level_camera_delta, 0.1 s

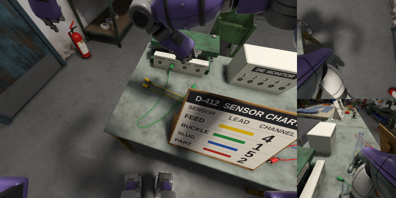R 131 302 378, 23 90 37, 85 1 -53, 16, tips 17 25 106, 17 69 108, 6 44 74, -10 40 66. L -314 169 443, -31 51 80, 13 -81 57, 72, tips 15 12 123, 15 -106 124, 6 -43 74, -10 -40 66. Base. Head 0 59. Camera 488, 0 86 51, 100 0 0

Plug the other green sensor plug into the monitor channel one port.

R533493473498505501500t501500500i499499499m500500500r500500499 L500500500t500500500i500500500m500500500r500500500 B500500500
